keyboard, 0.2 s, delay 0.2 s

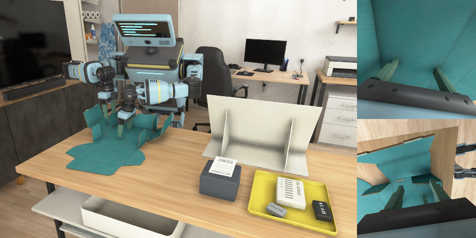R -357 460 1234, 0 100 0, 27 0 96, 67. L -271 533 1167, -20 98 5, -27 0 -96, 92. Base. Camera 1350, 0 37 93, 100 -1 0

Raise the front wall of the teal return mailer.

R> x1
